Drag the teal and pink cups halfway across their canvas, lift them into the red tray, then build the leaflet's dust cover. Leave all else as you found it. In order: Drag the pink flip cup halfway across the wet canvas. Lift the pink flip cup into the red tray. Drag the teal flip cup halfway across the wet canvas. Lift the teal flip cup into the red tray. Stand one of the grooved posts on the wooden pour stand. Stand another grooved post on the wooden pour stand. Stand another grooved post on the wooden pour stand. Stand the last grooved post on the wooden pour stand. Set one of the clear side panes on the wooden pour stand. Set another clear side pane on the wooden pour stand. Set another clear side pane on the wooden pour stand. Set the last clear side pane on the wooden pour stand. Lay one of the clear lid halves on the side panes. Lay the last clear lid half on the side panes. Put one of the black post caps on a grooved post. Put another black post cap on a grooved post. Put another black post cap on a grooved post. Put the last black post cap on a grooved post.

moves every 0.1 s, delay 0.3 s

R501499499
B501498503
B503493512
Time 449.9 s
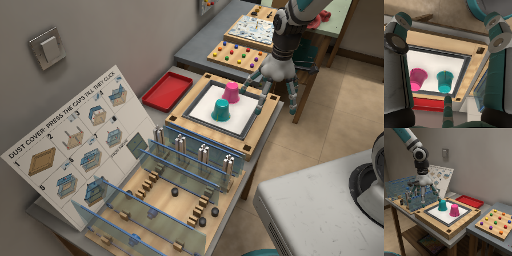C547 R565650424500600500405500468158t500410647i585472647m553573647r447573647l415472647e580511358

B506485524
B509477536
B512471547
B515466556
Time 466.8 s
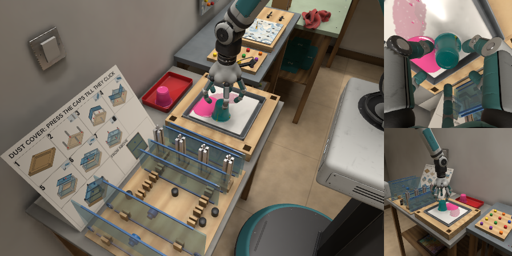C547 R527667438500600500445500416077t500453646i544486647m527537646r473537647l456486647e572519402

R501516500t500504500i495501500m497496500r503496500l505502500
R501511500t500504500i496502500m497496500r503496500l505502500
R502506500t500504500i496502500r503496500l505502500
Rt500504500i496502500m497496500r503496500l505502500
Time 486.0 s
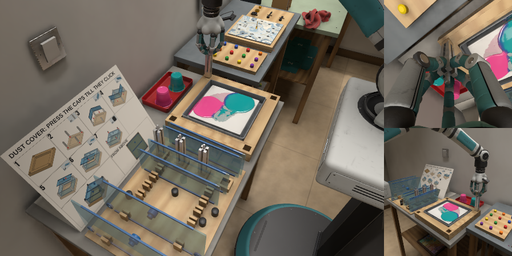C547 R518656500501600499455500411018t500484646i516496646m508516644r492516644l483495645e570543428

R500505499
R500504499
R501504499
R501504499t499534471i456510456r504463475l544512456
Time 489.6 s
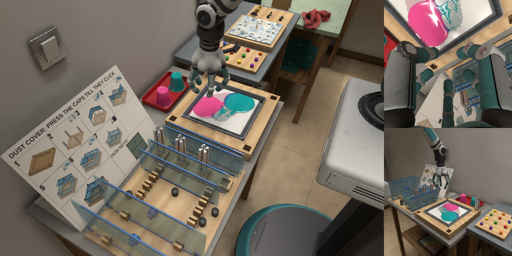C547 R512649424500600501454500411056t500464646i534489646m521529647r479529647l466489647e574513391

R498502444
R498501445
R498502446
R498502451
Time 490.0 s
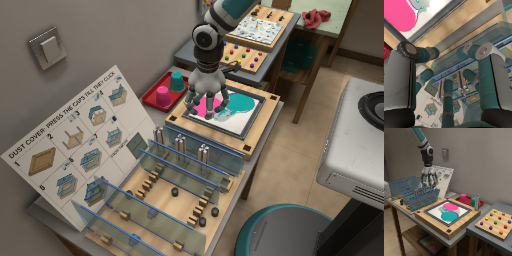C547 R511650403500600501454501411056t500464646i534489646m521529647r479529647l466489647e574510380

R498501458
R499500471
R500500482
R501499492
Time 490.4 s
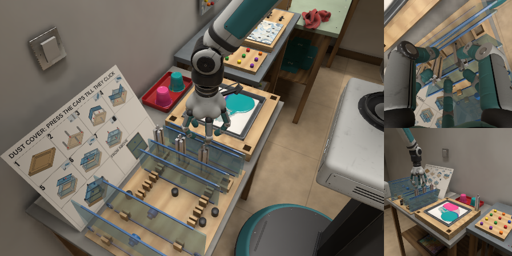C547 R510651382500600501454501411056t500464646i534489646m521529647r479529647l466489647e573509372

R501499498
R501499500500501500500
hold
hold
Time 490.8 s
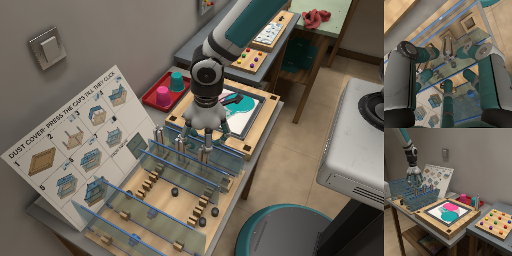C547 R509651377500600500454500411056t500464646i534489646m521529647r479529647l466489647e573509370

hold
hold
R502499502
hold
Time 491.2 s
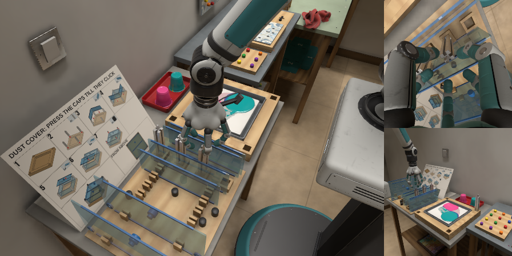C547 R509651377500600500453500412056t500464646i534489646m521529647r479529647l466489647e573509370

hold
R501499501
hold
hold
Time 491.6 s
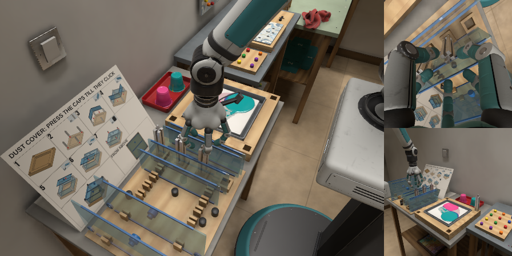C547 R509651377500600500453500412056t500464646i534489646m521529647r479529647l466489647e573509370

R501505500t500502500i497501500m498497500r502496499l504502499
R502512500t500504500i496501500m497496500r503495499l505502499
R502520501i496501500m497496500r503496500l505502500
R502524501t500504500i496501500m497496500r503497500l504501500
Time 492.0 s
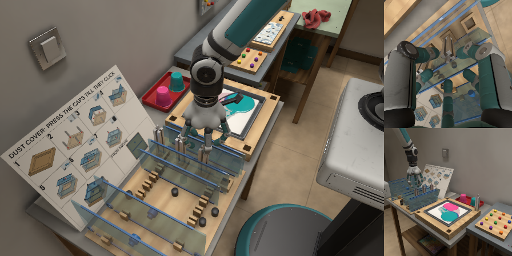C547 R509652377500600500453500412055t500465646i533489646m521529647r479529647l467489647e572509370

R501521501t500504500i496501500m497496500r503497500l504501500
R501515500i496501500m497496500r503496500l505501500
R502508500t500504500i496501500m497496500r503496500l504501500
Rt500504501i496502500m497496500r503496500l504502500
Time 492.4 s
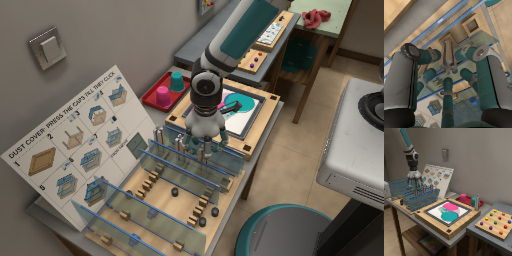C547 R509662377500600500453500412042t500471646i528491646m517523647r483523646l473491646e566514371

Rt500504501i496502500m497496500r503496500l504502500
Rt500504500i496502500m497496500r503496500l504502500
Rt500506500i496501500m497496500r503496500l505501500
Rt500505500i495501500m497495500r503496500l505501500
